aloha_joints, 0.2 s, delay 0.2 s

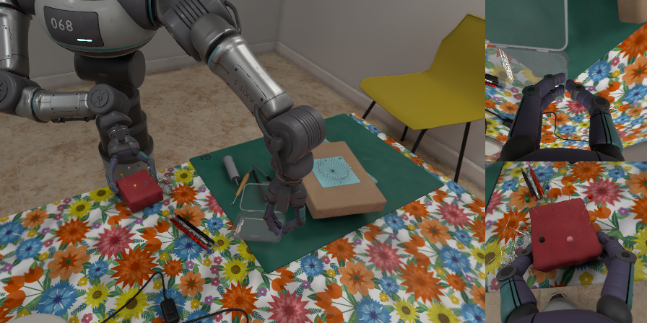R joints 42 -7 97 92 -3 69 -33, 305 176 17, 65 50 -57, 61 -79 1, 59, tips 0 -36 96, 8 35 98, -8 35 97. L joints 106 21 -45 52 -135 59 25, 384 455 55, 8 6 -99, 17 98 7, 0, tips 0 4 96, 8 -5 97, -8 -4 97. Torso joints 231. Camera 732 415 471, -76 -7 -64, -15 99 7
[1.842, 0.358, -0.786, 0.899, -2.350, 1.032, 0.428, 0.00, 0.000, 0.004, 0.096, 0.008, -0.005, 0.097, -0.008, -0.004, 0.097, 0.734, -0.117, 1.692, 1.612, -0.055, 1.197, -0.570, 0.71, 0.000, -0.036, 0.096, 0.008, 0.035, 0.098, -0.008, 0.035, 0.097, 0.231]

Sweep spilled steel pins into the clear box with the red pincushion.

[1.883, 0.320, -0.790, 1.012, -2.334, 0.995, 0.429, 0.00, 0.000, -0.011, 0.087, 0.008, 0.008, 0.090, -0.008, 0.009, 0.089, 0.768, -0.083, 1.697, 1.610, 0.012, 1.124, -0.616, 0.53, 0.000, -0.031, 0.096, 0.008, 0.035, 0.098, -0.008, 0.027, 0.097, 0.231]
